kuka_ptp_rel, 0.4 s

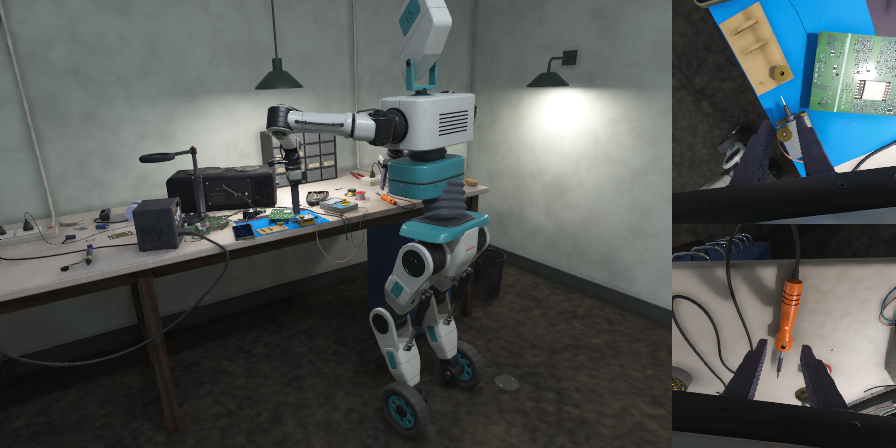R joints 101 47 -123 128 -123 72 -69, 425 -227 78, 36 -14 -92, 37 93 0, 46. L joints 102 49 -122 99 95 -66 -74, 469 277 70, 0 0 -100, 86 -50 0, 33. Torso joints 346. Base. Camera -920 1299 566, 71 -63 -31, -67 -74 -4

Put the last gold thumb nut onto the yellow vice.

R: PTP_REL {A1 -0.22, A2 -0.09, A3 -0.11, A4 -0.12, A5 -0.26, A6 -0.11, A7 0.13}
L: PTP_REL {A1 -0.40, A2 0.07, A3 -1.10, A4 -3.98, A5 1.47, A6 1.11, A7 36.62}
SET_torso({t1 1.6})
